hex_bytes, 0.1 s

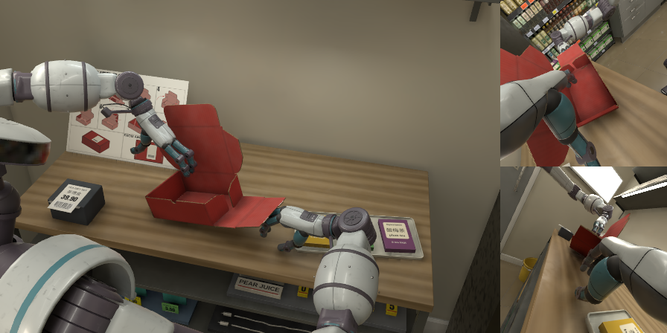R 88 1014 1057, -47 84 26, -73 -54 42, 40, tips 21 28 153, 30 88 154, 5 89 155. L -250 919 1266, -1 100 0, -86 -1 51, 119, tips 21 44 131, 30 -160 131, 6 -160 131. Base. Camera 1057, 1 59 81, 100 -2 0

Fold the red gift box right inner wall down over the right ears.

800800800800800800A8D8008008008008008008008008008037E68597D980981D0007F87AC837803827829801824835800800800
